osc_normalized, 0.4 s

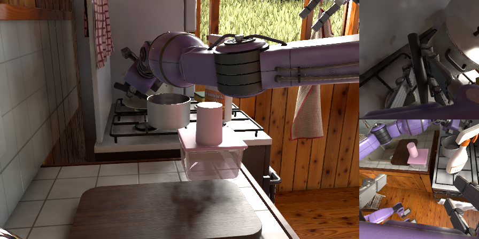R 447 -133 357, 30 70 -64, 69 -63 -36, 128. L 947 115 114, 75 -35 -57, 3 -83 56, 20. Camera 167 878 341, 58 -76 -28, -79 -61 0

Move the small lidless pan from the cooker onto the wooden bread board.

[0.000, 0.000, 0.000, 0.000, 0.000, 0.000, -1.00, -0.002, -0.004, 0.164, 0.000, 0.000, 0.000, 1.00]
